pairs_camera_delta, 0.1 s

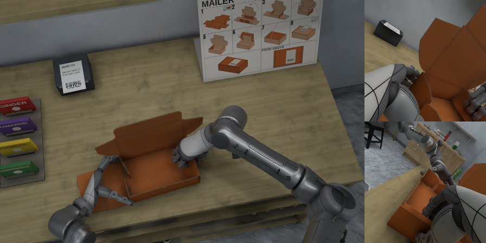R 26 128 1313, -7 43 90, -95 24 -18, 20, tips 16 32 133, 24 68 133, 6 69 134, -11 71 132. L -172 175 1298, 92 -10 39, 26 88 -40, 104, tips 7 28 125, 25 -129 124, 7 -128 125, -11 -127 122. Base. Camera 1298, 0 -41 -91

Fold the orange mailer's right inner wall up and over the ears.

R: position x=+0 y=+3 z=+4 rotation rx=+0.4 ry=+0.6 rz=-0.3 grip=-20 thumb thumb_x=+2 thumb_y=+31 thumb_z=-12 index index_x=-1 index_y=-11 index_z=-3 middle middle_x=+0 middle_y=-7 middle_z=-2 ring ring_x=+0 ring_y=-1 ring_z=+0 | L: position x=+3 y=+0 z=+1 rotation rx=+0.1 ry=+0.0 rz=-0.3 thumb thumb_x=-3 thumb_y=-8 thumb_z=+3 index index_x=+0 index_y=+4 index_z=+2 middle middle_x=+0 middle_y=+3 middle_z=+1 ring ring_x=+0 ring_y=+1 ring_z=+0 | base forward=+0 left=+0 turn_left=+0.0
